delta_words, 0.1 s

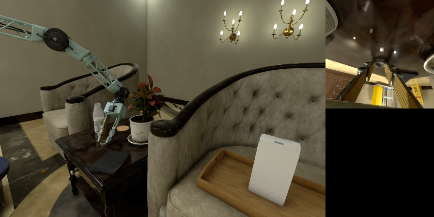R -346 443 820, -16 71 -69, 97 0 -23, 43. Base. Camera 940, 1 28 96, 100 -2 0

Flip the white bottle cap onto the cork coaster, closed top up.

R up 1 tipaway 0 close 7
